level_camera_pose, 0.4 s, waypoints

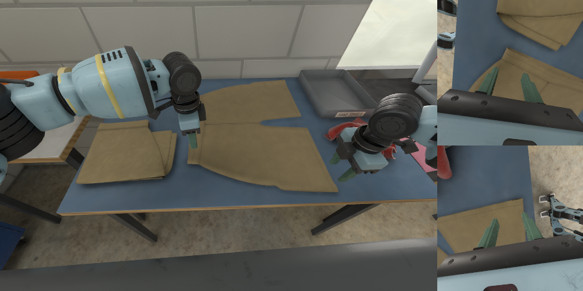R 351 449 263, 1 100 0, 3 0 -100, 48. L -80 411 353, 0 100 0, -21 0 98, 48. Base. Head -4 52. Camera 1331, 0 79 62, 100 0 0
R588612316501600500503500400048 L480603338500600500479500598048 B500500500 E500500

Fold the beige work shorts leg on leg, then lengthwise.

R588613316501600500503500400045 L477611341500600500495500600045 E500499
